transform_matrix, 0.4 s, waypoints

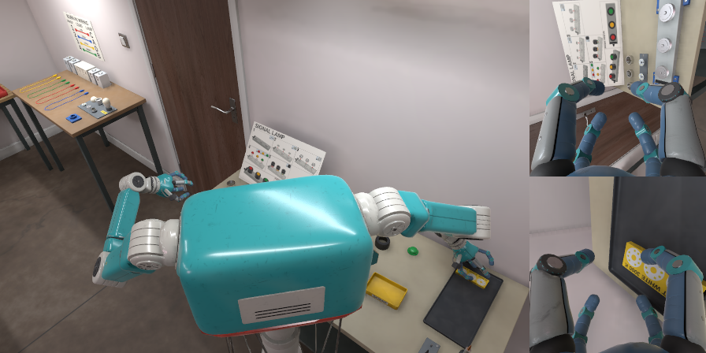R 130 -748 62, -49 -55 -68, 85 -11 -52, 72, tips 0 -43 123, 42 0 123, 0 43 123, -43 0 124. L 511 269 316, 44 -69 -58, -82 -4 -57, 44, tips 0 29 123, 29 0 123, 0 -29 123, -29 0 123. Base. Camera -570 47 1237, 76 -6 -65, -13 -99 -7
right matrix: -0.209 0.848 -0.488 0.130 0.826 -0.114 -0.552 -0.748 -0.523 -0.518 -0.677 0.062; gripper: 0.072; thumb: 0.000 -0.043 0.123; index: 0.042 0.000 0.123; middle: 0.000 0.043 0.123; ring: -0.043 0.000 0.124
left matrix: -0.369 -0.819 0.439 0.511 -0.723 -0.044 -0.689 0.269 0.584 -0.572 -0.576 0.316; gripper: 0.044; thumb: 0.000 0.029 0.123; index: 0.029 0.000 0.123; middle: 0.000 -0.029 0.123; ring: -0.029 0.000 0.123
base: 0.000 0.000 0.000

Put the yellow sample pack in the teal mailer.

right matrix: -0.210 0.849 -0.485 0.127 0.825 -0.112 -0.553 -0.751 -0.524 -0.516 -0.677 0.038; thumb: 0.000 -0.042 0.124
left matrix: -0.369 -0.819 0.440 0.511 -0.723 -0.044 -0.690 0.269 0.584 -0.573 -0.575 0.316; index: 0.029 0.000 0.124; middle: 0.000 -0.029 0.124; ring: -0.029 0.000 0.124
